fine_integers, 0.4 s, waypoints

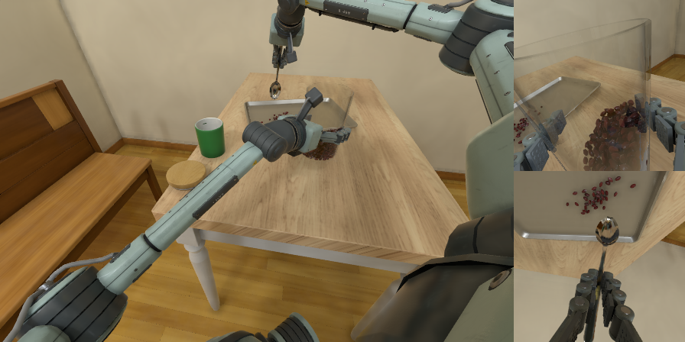R 722 -537 208, 60 -37 -71, 60 80 9, 8. L 445 -470 123, 21 -94 -26, -98 -22 -1, 96. Camera 139 -49 385, 63 -43 -64, -57 -82 0
72223,-53677,20778,7922,22355,-2087,781,44511,-46992,12326,15751,-12711,12207,9603

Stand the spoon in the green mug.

70004,-44259,23621,8900,22362,-1443,513,42139,-48312,11681,15662,-12822,11960,8497
